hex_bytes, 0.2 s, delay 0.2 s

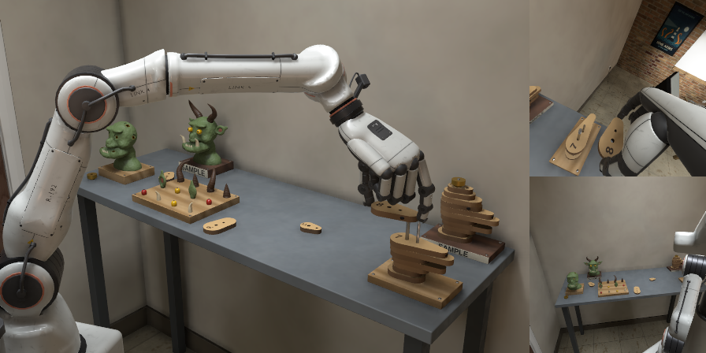R 246 444 1039, 13 98 15, 74 1 -67, 63, tips 20 8 177, 22 123 178, 9 63 91, -14 60 81, -31 59 74. Base. Camera 1513, 0 35 94, 100 1 0

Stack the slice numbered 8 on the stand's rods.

9708118777E87F77FDA5F800800800800800800800800800800800800800800800800800800
